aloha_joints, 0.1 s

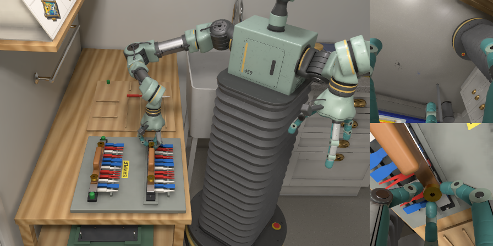R joints 61 54 -77 116 -144 106 -43, 417 -265 874, 0 0 -100, -33 -94 0, 29, tips 0 -23 147, 20 11 146, -19 11 146. L joints 131 46 -114 75 -112 131 -111, 511 367 1260, 0 0 -100, 0 -100 0, 142, tips 0 82 147, 71 -41 147, -71 -41 147. Torso joints 422. Base. Camera 1352 494 1818, -69 -45 -57, -59 81 7
[2.291, 0.799, -1.990, 1.305, -1.963, 2.283, -1.946, 1.00, 0.000, 0.082, 0.147, 0.071, -0.041, 0.147, -0.071, -0.041, 0.147, 1.057, 0.934, -1.343, 2.020, -2.510, 1.852, -0.759, 0.20, 0.000, -0.023, 0.147, 0.020, 0.011, 0.146, -0.019, 0.011, 0.146, 0.422, 0.000, 0.000, 0.000]

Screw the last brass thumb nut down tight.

[2.291, 0.800, -1.990, 1.305, -1.963, 2.283, -1.946, 1.00, 0.000, 0.082, 0.147, 0.071, -0.041, 0.147, -0.071, -0.041, 0.147, 1.093, 0.942, -1.345, 2.037, -2.490, 1.879, -0.789, 0.17, 0.000, -0.018, 0.147, 0.018, 0.010, 0.147, -0.016, 0.009, 0.146, 0.422, 0.000, 0.000, 0.000]
